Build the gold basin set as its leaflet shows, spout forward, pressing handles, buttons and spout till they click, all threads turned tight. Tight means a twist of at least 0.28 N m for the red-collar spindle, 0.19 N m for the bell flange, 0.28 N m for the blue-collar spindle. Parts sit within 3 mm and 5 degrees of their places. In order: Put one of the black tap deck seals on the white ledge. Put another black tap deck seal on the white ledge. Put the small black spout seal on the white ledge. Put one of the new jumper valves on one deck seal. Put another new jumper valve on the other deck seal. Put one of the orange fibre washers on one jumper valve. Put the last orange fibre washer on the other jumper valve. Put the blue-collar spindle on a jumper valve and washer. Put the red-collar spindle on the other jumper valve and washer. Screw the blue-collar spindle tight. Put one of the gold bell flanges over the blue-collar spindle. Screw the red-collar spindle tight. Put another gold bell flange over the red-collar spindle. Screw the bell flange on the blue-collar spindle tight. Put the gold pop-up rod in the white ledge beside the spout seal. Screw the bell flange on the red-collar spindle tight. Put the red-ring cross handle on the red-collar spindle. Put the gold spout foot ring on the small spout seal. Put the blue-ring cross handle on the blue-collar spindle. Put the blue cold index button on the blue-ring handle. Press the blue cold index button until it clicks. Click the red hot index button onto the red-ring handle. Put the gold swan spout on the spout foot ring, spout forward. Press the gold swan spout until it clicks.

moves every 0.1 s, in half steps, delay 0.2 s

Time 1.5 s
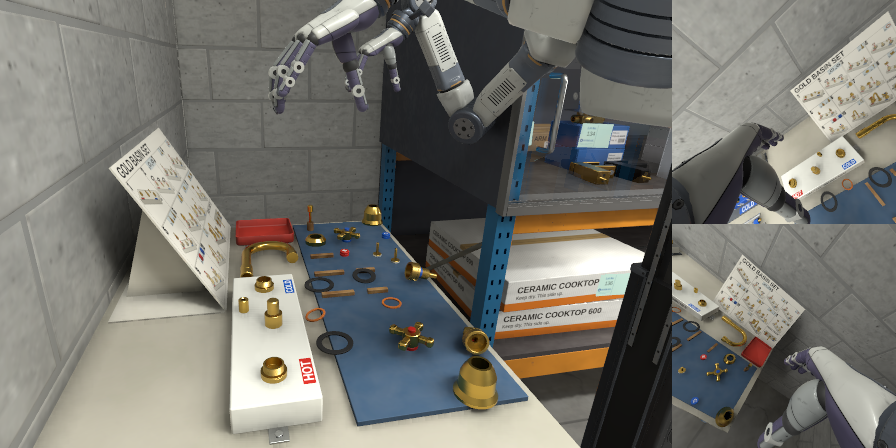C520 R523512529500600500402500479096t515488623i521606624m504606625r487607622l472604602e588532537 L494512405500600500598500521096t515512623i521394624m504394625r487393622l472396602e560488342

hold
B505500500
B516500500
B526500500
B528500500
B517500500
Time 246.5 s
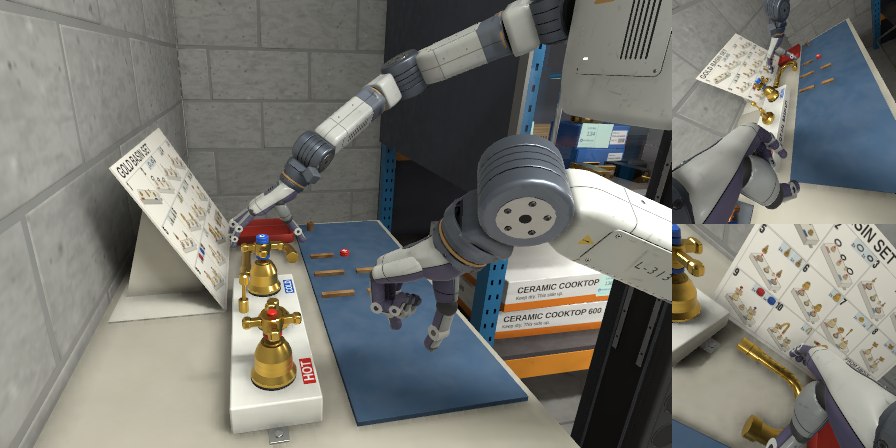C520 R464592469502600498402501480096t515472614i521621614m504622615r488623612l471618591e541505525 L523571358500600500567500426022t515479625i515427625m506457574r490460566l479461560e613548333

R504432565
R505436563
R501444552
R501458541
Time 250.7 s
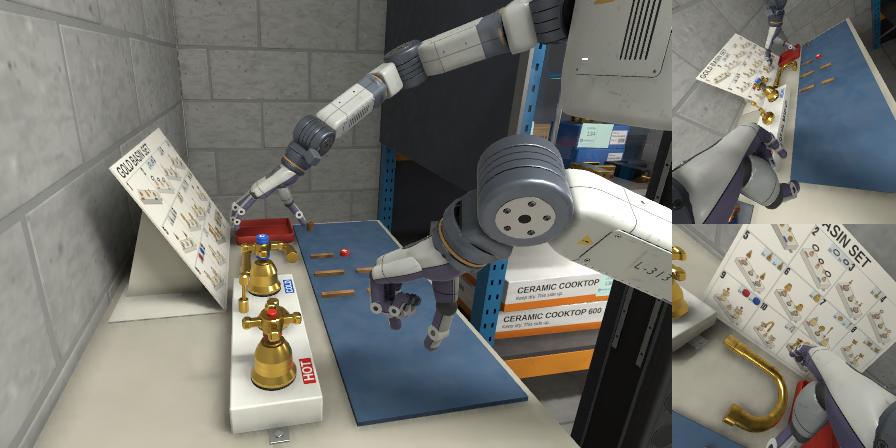C520 R464587474502600498402501480096t515472614i521621614m504622615r488623612l471618591e542501529 L523571358500600500567500426022t515479625i515427625m506457574r490460566l479461560e613548333

R500510492
hold
hold
hold
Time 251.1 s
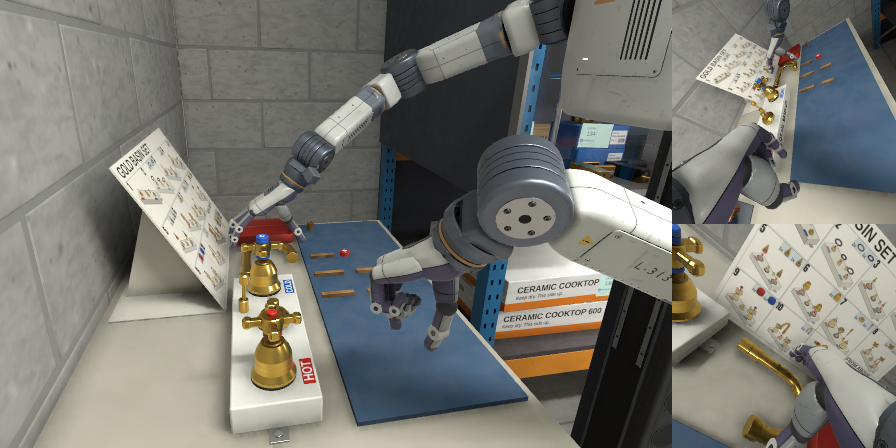C520 R464593468502600499402501480096t515472614i521621614m504622615r488623612l471618591e540505524 L523571358500600500567500426022t515479625i515427625m506457574r490460566l479461560e613548333

R501484514
R502466534e510472531
R503446554e515456546
R503438562
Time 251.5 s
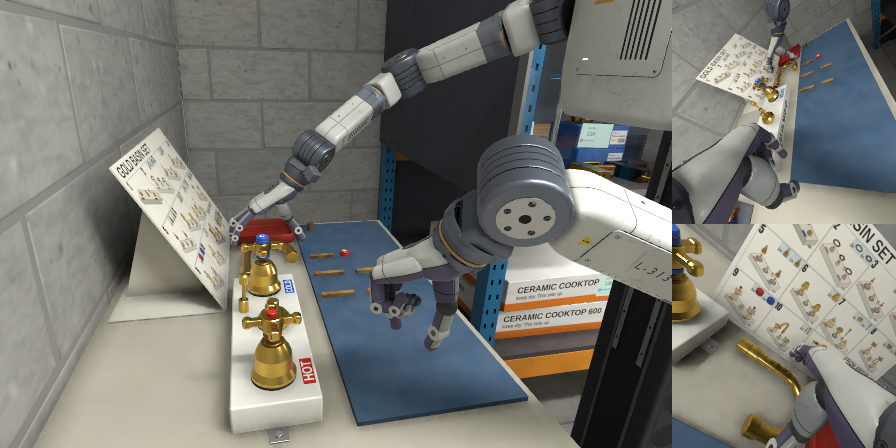C520 R463590471501600498402501480096t515472614i521621614m504622615r488623612l471618591e541503527 L523572358500600500567500426022t515479625i515427625m506457574r490460566l479461560e613548333

R504434565
R503436562
R501446552
R501456541
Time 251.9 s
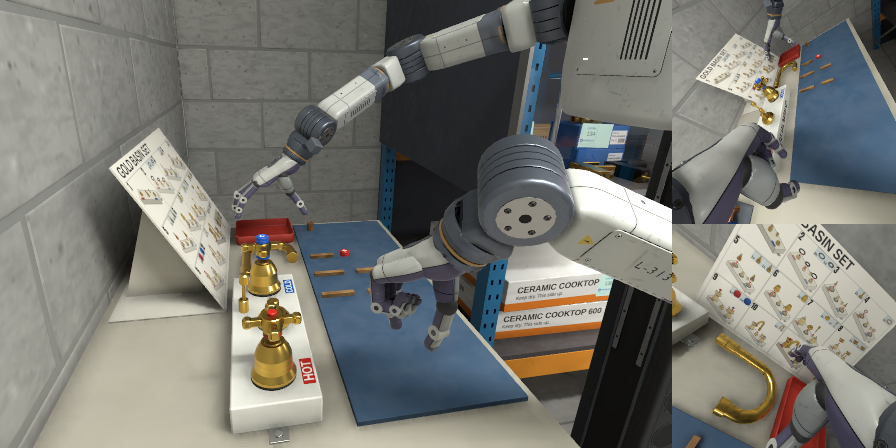C520 R464579482501600498402501480096t515472614i521621614m504622615r488623612l471618591e544496534 L523571358500600500567500426022t515479625i515427625m506457574r490460566l479461560e613548333

R501476523
hold
R500500500
hold
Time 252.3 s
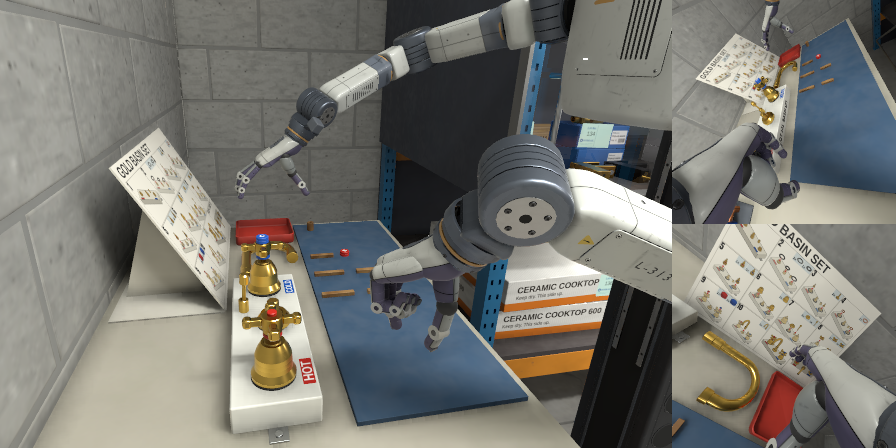C520 R464571489501600498402501480096t515472614i521621614m504622615r488623612l471618591e549491541 L523571358500600500567500426022t515479625i515427625m506457574r490460566l479461560e613548333

hold
R499516483
R498534466
R499554448
R495562442
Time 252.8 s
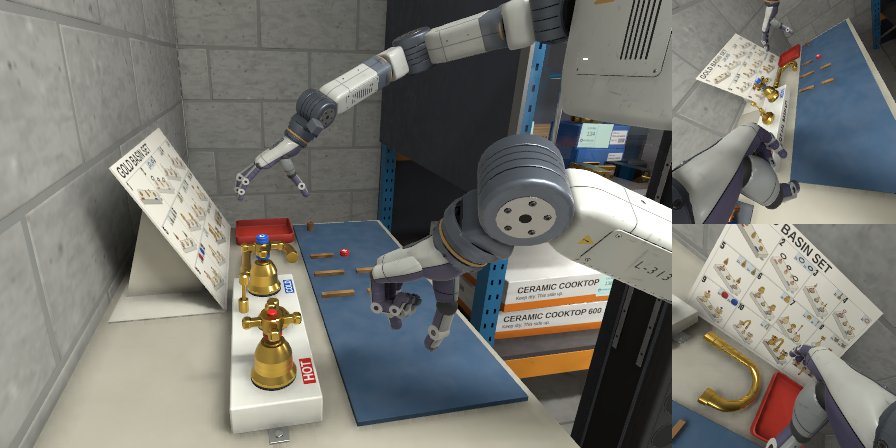C520 R464573487501600498402501480096t515472614i521621614m504622615r488623612l471618591e548491540 L523571358500600500567500426022t515479625i515427625m506457574r490460566l479461560e613548333

R498568434e470538449
R495564437
R497554446
R499544459
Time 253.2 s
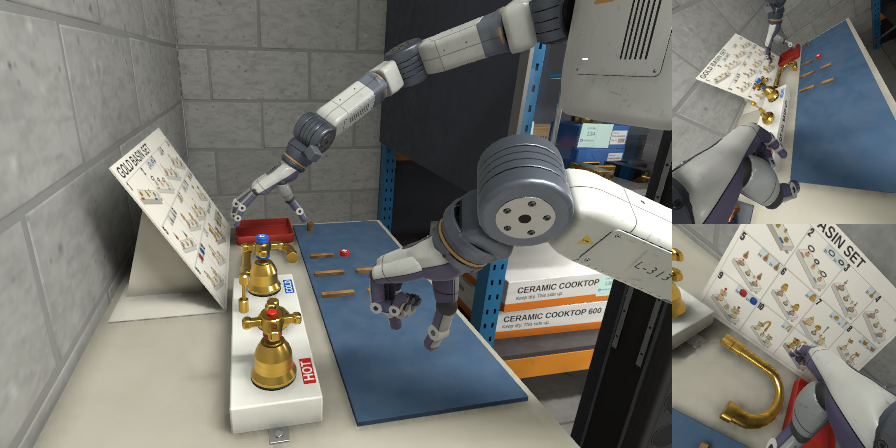C520 R464585475502600498402501480096t515472614i521621614m504622615r488623612l471618591e543498532 L523571358500600500567500426022t515479625i515427625m506457574r490460566l479461560e613548333

R499522477
hold
R500500500
hold
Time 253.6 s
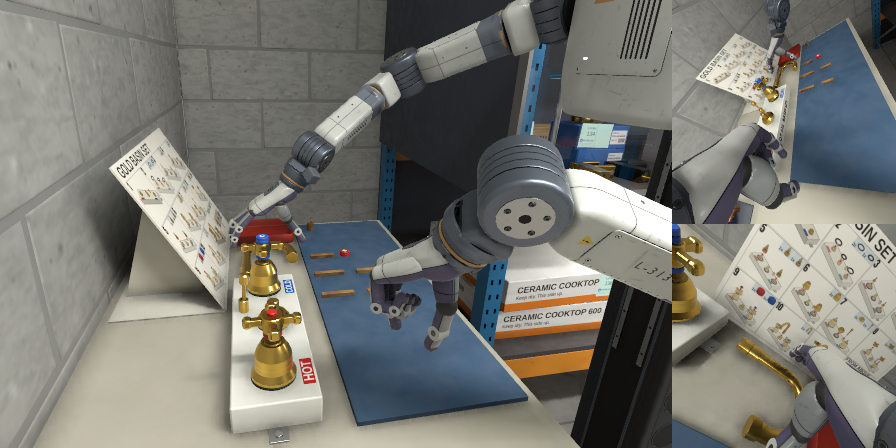C520 R463592468502600499402501480096t515472614i521621614m504622615r488623612l471618591e540504524 L523571358500600500567500426022t515479625i515427625m506457574r490460566l479461560e613548333

hold
R499482516
R502464534
R501446552
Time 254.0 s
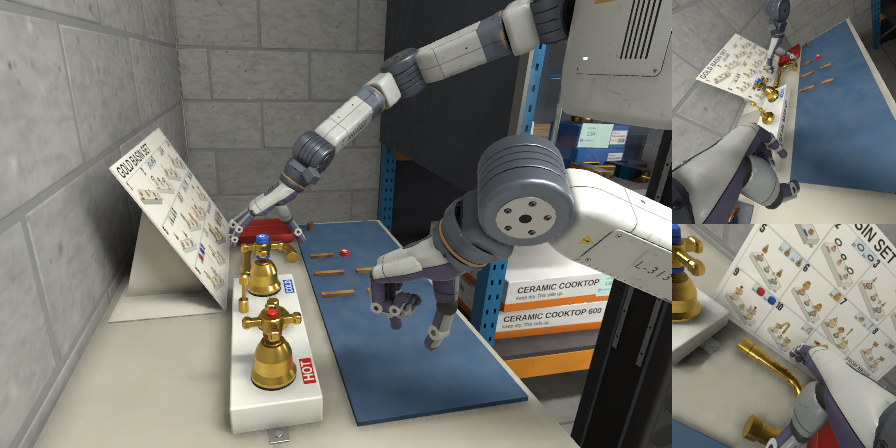C520 R464592468501600498402501480096t515472614i521621614m504622615r488623612l471618591e540504524 L523571358500600500567500426022t515479625i515427625m506457574r490460566l479461560e613548333

R505440561
R504434565
R504436565
R503444554
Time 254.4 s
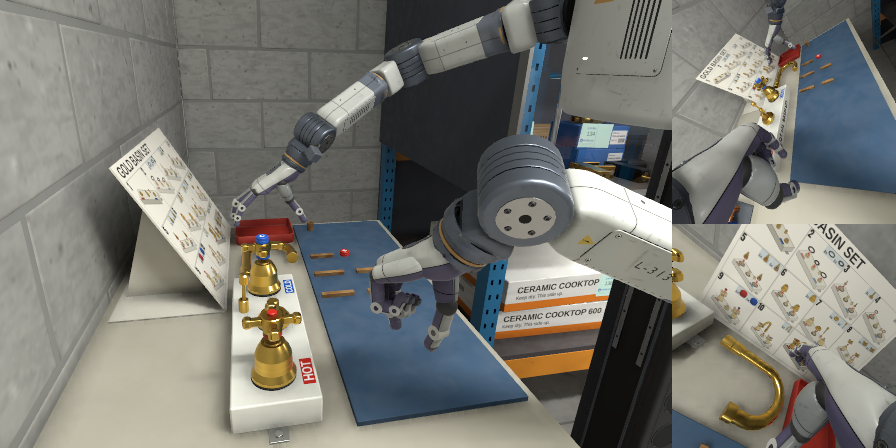C520 R464580480501600498402501480096t515472614i521621614m504622615r488623612l471618591e545496534 L523571358500600500567500426022t515479625i515427625m506457574r490460566l479461560e613548333

R501458541e516464527
R501474523e506478514
R499490510
hold
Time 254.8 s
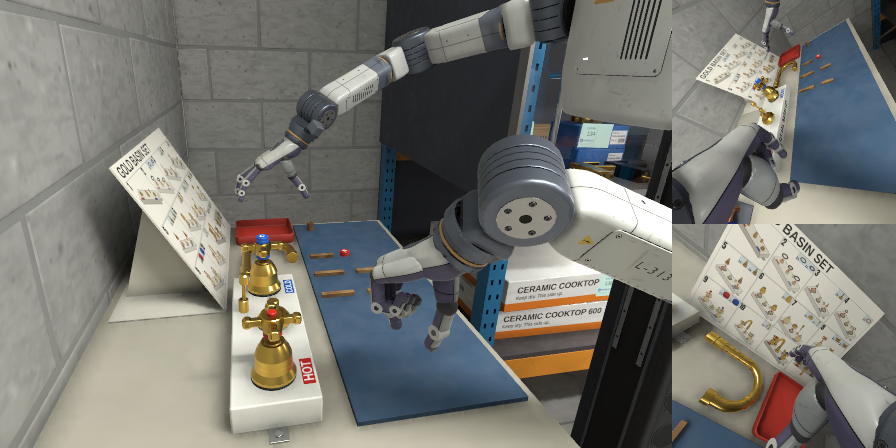C520 R464572488501600498402501480096t515472614i521621614m504622615r488623612l471618591e548491540 L523571358500600500567500426022t515479625i515427625m506457574r490460566l479461560e613548333

hold
hold
R499516483
R498534466
R497554446
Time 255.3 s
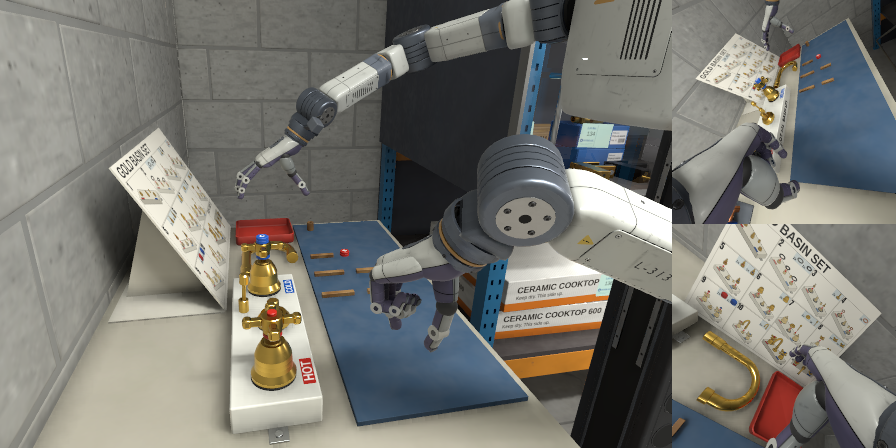C520 R464571489501600498402501480096t515472614i521621614m504622615r488623612l471618591e548490541 L523571358500600500567500426022t515479625i515427625m506457574r490460566l479461560e613548333

R495562442
R496566435
R497564438
R500556446
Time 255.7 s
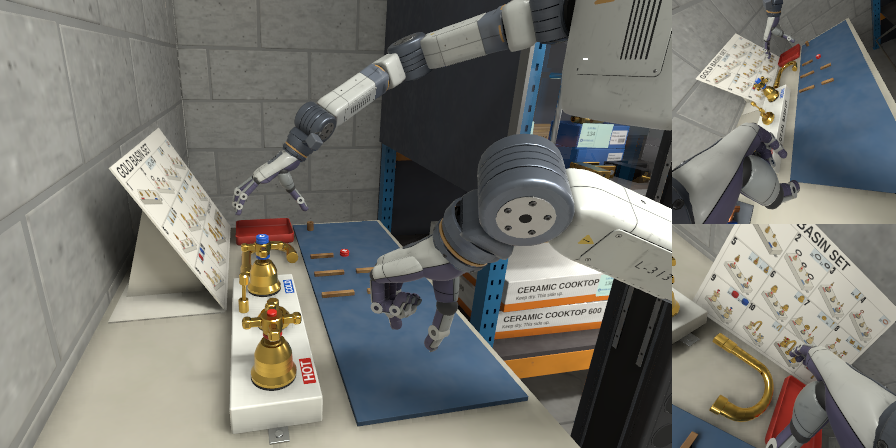C520 R464580480502600498402501480096t515472614i521621614m504622615r488623612l471618591e544496534 L523571358500600500567500426022t515479625i515427625m506457574r490460566l479461560e613548333

R499544459
R499522477
hold
R499500499
